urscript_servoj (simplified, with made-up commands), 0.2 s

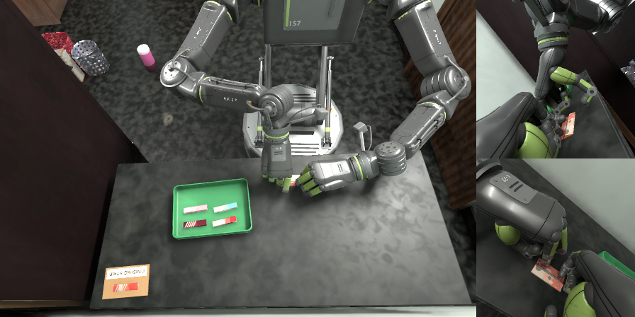R joints 74 29 -71 101 50 -87 61, 526 -75 780, -9 1 -100, 99 7 -9, 29, tips 16 16 107, 16 77 108, 6 43 74, -10 40 66, -22 39 60. L joints 61 28 -63 77 120 -40 -61, 556 -29 789, 15 -59 -80, -19 77 -61, 0, tips 21 -44 80, 17 -48 125, 6 -43 74, -10 -40 67, -22 -39 60. Torso joints 238. Base. Camera 843 -110 1512, -44 -11 -89, -7 99 -9
right: servoj([1.2829, 0.5078, -1.2384, 1.7545, 0.8727, -1.5206, 1.0698])
right: rq_move(177)
right: set_thumb([0.016, 0.016, 0.107])
right: set_index([0.016, 0.077, 0.108])
right: set_middle([0.006, 0.043, 0.074])
right: set_ring([-0.010, 0.040, 0.066])
right: set_little([-0.022, 0.039, 0.060])
left: servoj([1.0565, 0.4874, -1.0991, 1.3526, 2.0912, -0.6955, -1.0639])
left: rq_move(255)
left: set_thumb([0.021, -0.044, 0.080])
left: set_index([0.017, -0.048, 0.125])
left: set_middle([0.006, -0.043, 0.074])
left: set_ring([-0.010, -0.040, 0.067])
left: set_little([-0.022, -0.039, 0.060])
set_torso([0.238])
set_base([0.000, 0.000, 0.0000])

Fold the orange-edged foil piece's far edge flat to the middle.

right: servoj([1.2960, 0.4970, -1.2330, 1.7328, 0.9027, -1.5386, 1.0450])
right: rq_move(164)
right: set_index([0.014, 0.088, 0.112])
right: set_ring([-0.010, 0.040, 0.065])
right: set_little([-0.021, 0.039, 0.060])
left: servoj([1.0483, 0.4850, -1.1032, 1.3441, 2.0871, -0.6967, -1.0725])
left: set_thumb([0.021, -0.045, 0.080])
left: set_index([0.017, -0.049, 0.125])
left: set_ring([-0.010, -0.040, 0.066])
set_base([0.000, 0.000, -0.0003])
